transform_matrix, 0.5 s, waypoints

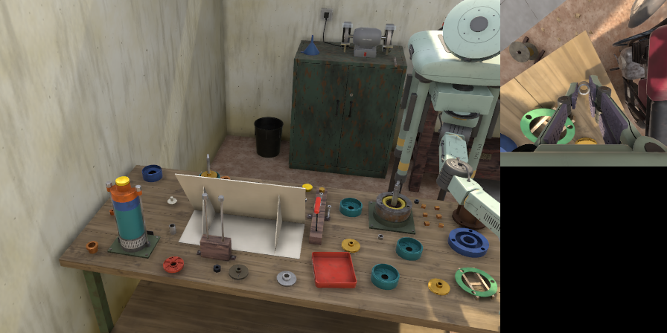R 899 106 46, 0 0 -100, 86 -50 0, 18. Base. Camera 1955 -477 1142, -83 -18 -53, -21 98 0
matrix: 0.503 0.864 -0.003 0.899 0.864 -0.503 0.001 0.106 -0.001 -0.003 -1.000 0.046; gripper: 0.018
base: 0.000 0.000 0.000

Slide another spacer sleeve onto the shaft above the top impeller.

matrix: 0.491 0.871 0.002 0.899 0.871 -0.491 0.003 0.106 0.004 0.001 -1.000 0.046; gripper: 0.014
base: 0.000 -0.070 0.000
